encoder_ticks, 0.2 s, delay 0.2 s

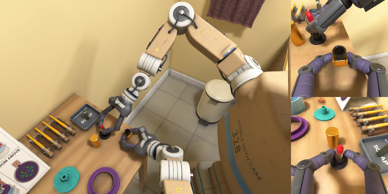R joints -52 137 36 112 -5 -14 -156, 552 -197 49, 66 47 -59, 59 -81 1, 17, tips 0 -16 146, 0 17 147. L joints 94 -7 -106 91 -24 -45 -151, 460 -180 17, 60 -64 -48, -73 -68 0, 20, tips 0 19 144, 0 -18 146. Torso joints 331. Base. Camera 417 152 666, -5 -63 -78, -100 7 1
1453,3611,2456,3323,1992,1890,273,17,0,-16,146,0,17,147,3114,1971,846,3087,1777,1541,325,20,0,19,144,0,-18,146,331,0,0,2048

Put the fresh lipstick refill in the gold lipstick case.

1454,3611,2456,3323,1992,1891,274,0,0,-8,143,0,5,143,3112,1970,842,3084,1777,1544,323,5,0,-23,116,0,39,91,331,0,0,2048
